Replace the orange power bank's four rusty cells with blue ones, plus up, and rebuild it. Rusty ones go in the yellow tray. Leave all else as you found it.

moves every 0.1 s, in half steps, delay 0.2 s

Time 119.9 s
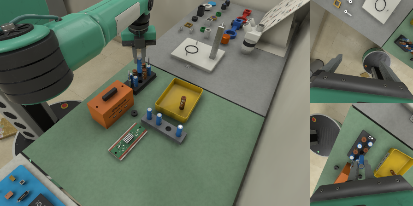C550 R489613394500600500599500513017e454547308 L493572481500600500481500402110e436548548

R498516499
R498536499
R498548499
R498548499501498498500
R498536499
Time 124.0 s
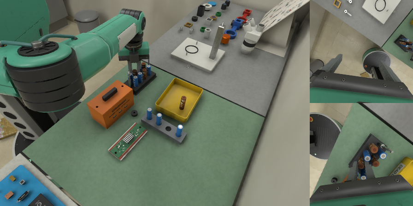C550 R484631398500600500599500514017e456556311 L493572481500600500481500402110e436548548

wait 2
R498474499
R499446497
R499424497
R498414499
R503410497
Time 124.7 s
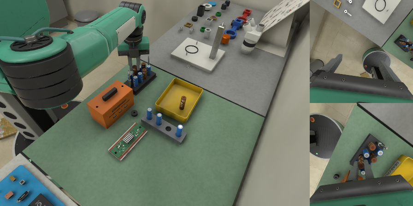C550 R484624398500600500599500514017e456553311 L493572481500600500481500402110e436548548

R512412492e490454502
R534426482
R560448472
R579478463
R589504456
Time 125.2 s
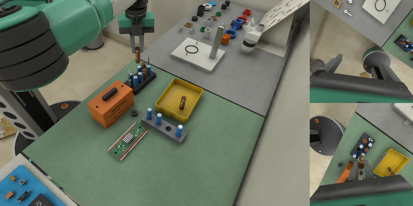C550 R490602396500600500599500514017e453542310 L492572481500600500481500402110e436548548

R594516454
R593518456
R593518456
R593522457
R587534459
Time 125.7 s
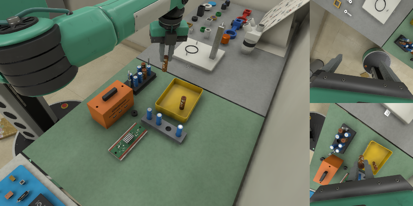C550 R515603384499600500599501514017e455546312 L493572481500600500481500402110e436548548

R577548464
R556564472
R531576483
R512576492
R502566496
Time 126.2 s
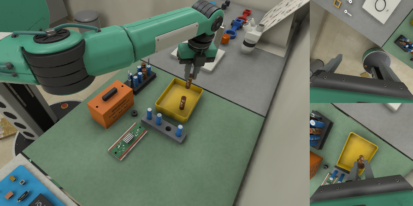C550 R536617375499600500599501514017e459556321 L493572481500600500481500402110e435548548

R498550499
R498532499
R496514498
R496504498
R496502498
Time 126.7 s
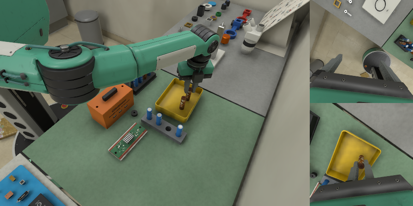C550 R537631374500600500599500514017e460565322 L493572481500600500481500402110e435548548

hold
R496502498500500500510
hold
hold
hold
R496492498
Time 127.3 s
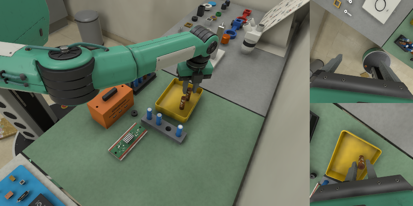C550 R537632374500600500599500514027e460565322 L493572481500600500481500402110e436548548

R495474496
R492454492
R480438480e493462475
R465436465e483454449
R448452445e474466423
